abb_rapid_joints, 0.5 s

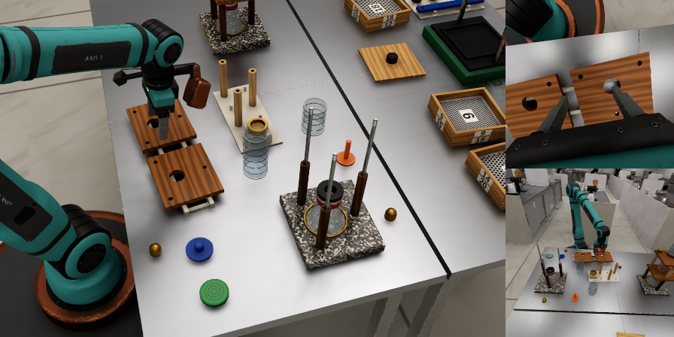R joints -13 -22 137 4 72 25, 356 82 73, -14 3 -99, 23 97 0, 79. Base. Camera -37 -847 1008, 39 54 -75, 81 -59 0
MoveAbsJ [-12.8,-22.3,137.5,3.8,71.9,24.9], vmax, fine, tool0;
g_MoveTo 79.4;
Set_base [0.0,0.0,0.0];

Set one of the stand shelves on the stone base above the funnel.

MoveAbsJ [-12.6,-21.5,139.1,3.9,69.5,24.5], vmax, fine, tool0;
